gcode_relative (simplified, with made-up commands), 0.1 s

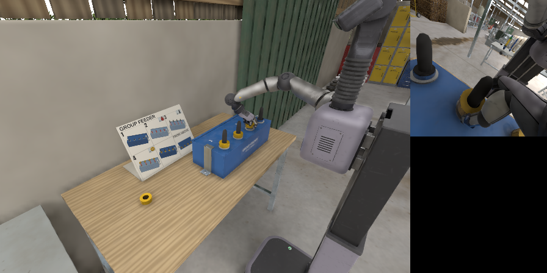R 482 -209 180, 2 -38 -92, -100 -6 1, 46, tips 12 6 105, 20 64 105, 5 64 105, -9 36 47. Base. Camera -36 749 713, 59 -63 -50, -74 -68 0

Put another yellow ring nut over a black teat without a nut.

G91 G1 X0.7 Y0.1 Z-0.1 A-0.1 B0.0 C-11.4 S30.9
